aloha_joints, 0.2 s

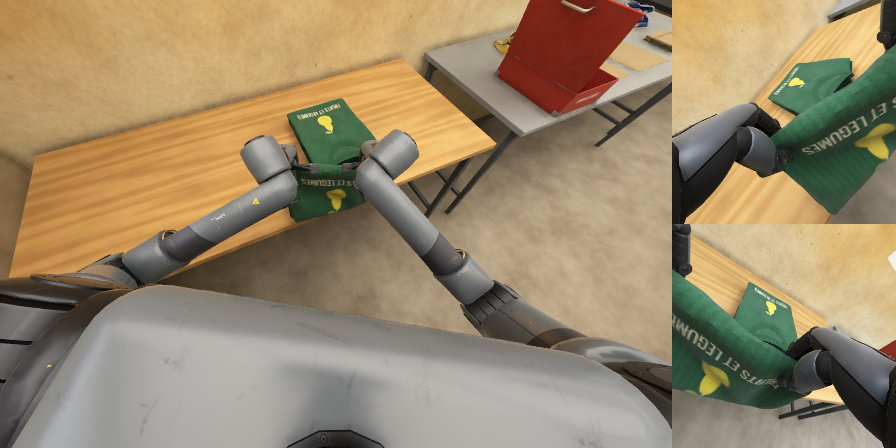R joints 23 16 -42 109 2 -81 41, 555 -7 193, 7 3 -100, 98 21 8, 2, tips 14 45 123, 25 63 125, 6 65 124, -14 58 120. L joints 10 45 -35 128 6 -84 63, 514 198 190, 7 2 -100, -98 -21 -7, 2, tips 18 -43 121, 25 -61 125, 6 -61 126, -13 -54 122. Torso joints 756. Base. Head 9 62. Camera 114 10 691, 46 7 -88, 16 -99 0
[0.175, 0.791, -0.616, 2.226, 0.112, -1.463, 1.107, 0.02, 0.018, -0.043, 0.121, 0.025, -0.061, 0.125, 0.006, -0.061, 0.126, -0.013, -0.054, 0.122, 0.401, 0.281, -0.733, 1.909, 0.036, -1.412, 0.720, 0.03, 0.014, 0.045, 0.123, 0.025, 0.063, 0.125, 0.006, 0.065, 0.124, -0.014, 0.058, 0.120, 0.756, 0.000, 0.000, 0.000, 0.156, 1.083]

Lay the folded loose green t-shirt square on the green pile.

[0.196, 0.773, -0.630, 2.210, 0.106, -1.472, 1.110, 0.00, 0.023, -0.074, 0.104, 0.023, -0.036, 0.114, 0.006, -0.047, 0.119, -0.013, -0.053, 0.121, 0.403, 0.290, -0.721, 1.906, 0.047, -1.407, 0.709, 0.00, 0.023, 0.082, 0.100, 0.023, 0.040, 0.115, 0.006, 0.052, 0.119, -0.014, 0.056, 0.119, 0.756, 0.000, 0.000, 0.000, 0.156, 1.082]
